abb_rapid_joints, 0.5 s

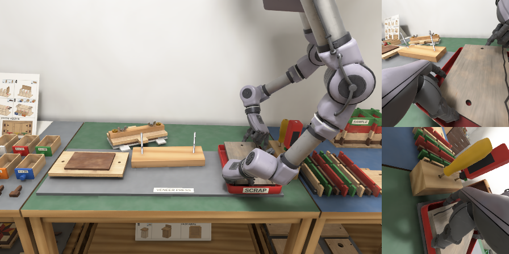R joints -37 8 86 -142 74 9, 45 -139 902, 23 21 -95, -85 51 -9, 55, tips 15 -2 125, 25 93 127, 5 45 63, -12 43 56, -28 40 51. L joints -40 -2 65 -82 34 75, 63 82 875, -16 -42 -89, -93 36 -1, 56, tips 15 2 124, 25 -94 127, 5 -45 63, -12 -42 55, -28 -40 51. Torso joints 770. Base. Camera -4 907 1467, 27 -86 -44, -94 -33 5
T_ROB_R: MoveAbsJ [-36.7,7.7,86.3,-142.5,74.5,9.4], vmax, fine, tool0;
T_ROB_R: g_MoveTo 55.4;
T_ROB_R: Set_thumb [14.8,-1.8,124.6];
T_ROB_R: Set_index [24.7,92.7,126.5];
T_ROB_R: Set_middle [5.0,44.6,63.1];
T_ROB_R: Set_ring [-11.8,43.0,56.0];
T_ROB_R: Set_little [-27.7,40.1,50.9];
T_ROB_L: MoveAbsJ [-39.9,-2.2,64.7,-81.6,33.5,74.9], vmax, fine, tool0;
T_ROB_L: g_MoveTo 56.0;
T_ROB_L: Set_thumb [14.6,1.7,124.3];
T_ROB_L: Set_index [24.7,-93.7,126.9];
T_ROB_L: Set_middle [5.0,-44.9,62.5];
T_ROB_L: Set_ring [-11.7,-42.5,55.4];
T_ROB_L: Set_little [-27.8,-40.4,50.8];
Set_torso [769.7];
Set_base [0.0,0.0,0.0];

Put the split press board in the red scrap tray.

T_ROB_R: MoveAbsJ [-36.8,7.4,86.5,-142.6,74.3,9.2], vmax, fine, tool0;
T_ROB_R: g_MoveTo 54.6;
T_ROB_R: Set_thumb [15.0,-1.2,124.6];
T_ROB_R: Set_index [24.7,91.8,126.7];
T_ROB_R: Set_middle [5.0,44.1,63.8];
T_ROB_R: Set_ring [-11.7,43.0,56.0];
T_ROB_R: Set_little [-27.3,39.4,51.6];
T_ROB_L: MoveAbsJ [-39.6,-2.4,64.3,-81.8,33.8,75.2], vmax, fine, tool0;
T_ROB_L: g_MoveTo 57.4;
T_ROB_L: Set_thumb [14.5,2.8,124.2];
T_ROB_L: Set_index [24.7,-94.6,127.0];
T_ROB_L: Set_middle [5.0,-44.4,62.8];
T_ROB_L: Set_ring [-11.6,-42.2,55.8];
T_ROB_L: Set_little [-27.6,-40.5,50.8];
Set_base [0.0,0.1,0.0];
